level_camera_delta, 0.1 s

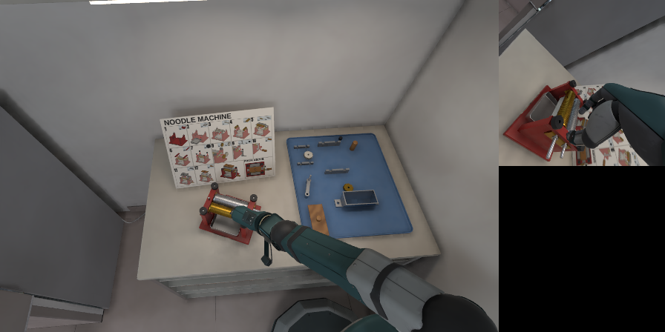R -11 834 325, 2 92 39, -89 -16 43, 24, tips 15 20 124, 15 74 125, 7 43 74. Base. Camera 1012, 0 85 53, 100 0 0

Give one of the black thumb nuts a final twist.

R494513485518471479501t500499500i500500500m500500500
